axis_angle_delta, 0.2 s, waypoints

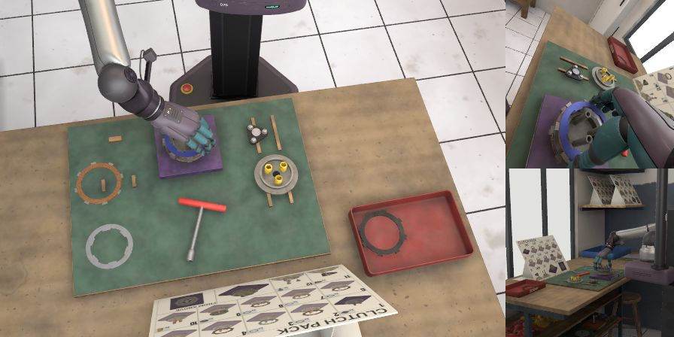R 479 -110 896, -3 4 -100, 21 98 4, 96, tips 15 -12 123, 21 100 126, 3 101 125, -12 101 121, -28 96 107. Base. Camera 1056 -9 1949, -42 4 -90, 0 100 4

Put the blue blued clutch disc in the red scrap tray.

position: 0.0 0.0 0.1; rotation: 0.02 -0.01 -1.00 12.7; gripper: 8.3; thumb: -0.1 1.1 0.3; index: 0.0 -0.5 0.1; middle: 0.1 -0.2 0.0; ring: 0.0 -0.2 0.0; little: 0.0 0.1 0.0
base: 0.0 0.0 0.0
